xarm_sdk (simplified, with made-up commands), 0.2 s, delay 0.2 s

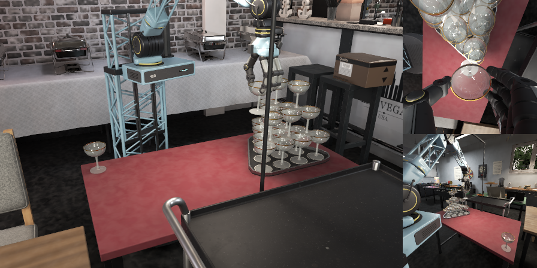R 833 1 367, 0 0 -100, 99 -13 0, 80, tips 0 -50 176, 30 44 179, 0 54 178, -30 44 179. Base. Camera 1633 -997 689, -70 61 -39, 66 75 -1
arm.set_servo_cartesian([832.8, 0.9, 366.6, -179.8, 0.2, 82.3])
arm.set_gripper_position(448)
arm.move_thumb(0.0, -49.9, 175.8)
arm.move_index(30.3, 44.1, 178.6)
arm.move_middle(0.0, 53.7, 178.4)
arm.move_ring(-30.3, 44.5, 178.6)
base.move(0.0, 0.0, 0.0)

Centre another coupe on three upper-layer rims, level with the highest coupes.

arm.set_servo_cartesian([842.9, 88.0, 385.8, -180.0, 0.2, 86.2])
arm.set_gripper_position(364)
arm.move_thumb(0.0, -41.8, 174.9)
arm.move_index(30.3, 40.0, 178.3)
arm.move_middle(0.0, 49.0, 178.3)
arm.move_ring(-30.3, 40.3, 178.4)
